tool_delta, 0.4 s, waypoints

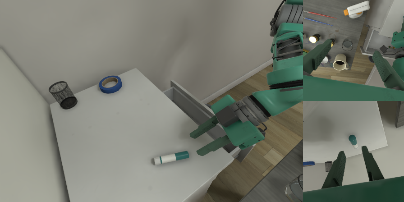R 80 377 199, -73 67 -13, 17 0 -99, 39. L 291 249 75, -8 100 2, -52 -6 85, 104. Camera 747, -7 71 70, 100 10 0

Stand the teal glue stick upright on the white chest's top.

R501503563499500499500 L500500500500500500500
